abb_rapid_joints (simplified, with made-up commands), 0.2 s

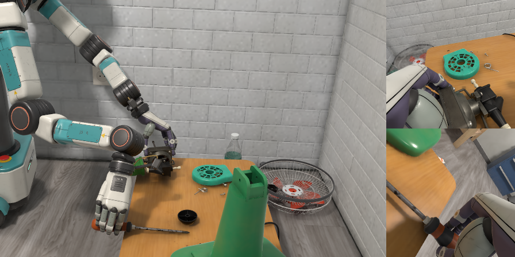R joints 35 21 32 78 -24 -88 60, 436 -618 290, -21 4 -98, -17 -99 0, 23, tips 15 25 121, 22 62 123, 3 65 123, -13 64 119, -27 59 108. L joints 75 -13 -86 61 12 -53 101, 591 -307 331, -6 -47 -88, -100 -2 7, 72, tips 15 -5 123, 21 -92 122, 4 -92 123, -12 -91 120, -28 -85 106. Torso joints 6. Camera 435 -1469 951, 20 89 -41, 98 -20 4
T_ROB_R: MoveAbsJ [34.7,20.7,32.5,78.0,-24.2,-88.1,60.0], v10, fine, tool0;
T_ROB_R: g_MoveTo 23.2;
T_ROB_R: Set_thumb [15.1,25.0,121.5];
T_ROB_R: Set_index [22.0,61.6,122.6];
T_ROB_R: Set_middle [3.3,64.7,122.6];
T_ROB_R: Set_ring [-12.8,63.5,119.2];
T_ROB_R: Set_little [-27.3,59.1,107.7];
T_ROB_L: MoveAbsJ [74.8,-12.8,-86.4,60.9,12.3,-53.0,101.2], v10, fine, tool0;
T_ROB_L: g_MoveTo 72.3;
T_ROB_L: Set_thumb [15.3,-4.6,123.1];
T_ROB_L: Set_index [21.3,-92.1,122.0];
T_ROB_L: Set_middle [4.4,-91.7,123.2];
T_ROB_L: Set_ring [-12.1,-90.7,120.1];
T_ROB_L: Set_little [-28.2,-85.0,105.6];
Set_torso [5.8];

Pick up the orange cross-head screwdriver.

T_ROB_R: MoveAbsJ [34.7,20.5,32.5,77.5,-24.4,-87.5,60.6], v30, fine, tool0;
T_ROB_R: g_MoveTo 8.3;
T_ROB_R: Set_thumb [18.5,67.9,98.6];
T_ROB_R: Set_index [19.8,33.7,111.2];
T_ROB_R: Set_middle [4.8,50.2,116.4];
T_ROB_R: Set_ring [-11.8,55.7,116.9];
T_ROB_R: Set_little [-27.1,59.0,108.0];
T_ROB_L: MoveAbsJ [74.6,-12.6,-86.5,61.1,12.1,-53.1,101.3], v10, fine, tool0;
T_ROB_L: g_MoveTo 57.9;
T_ROB_L: Set_thumb [15.5,-51.4,109.1];
T_ROB_L: Set_index [20.1,-61.1,121.1];
T_ROB_L: Set_middle [5.3,-75.4,122.0];
T_ROB_L: Set_ring [-12.4,-84.0,120.3];
T_ROB_L: Set_little [-28.1,-85.1,106.0];
